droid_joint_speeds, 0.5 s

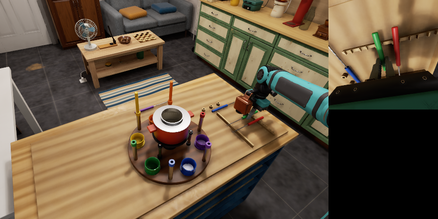R joints 32 0 107 9 77 -120, 559 -270 42, 1 17 -98, -100 8 0, 12. Camera 223 486 726, 59 -43 -68, -57 -82 3

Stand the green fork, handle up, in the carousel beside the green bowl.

[-0.26, -0.25, -0.04, -0.25, 0.15, 0.12, 1.00]
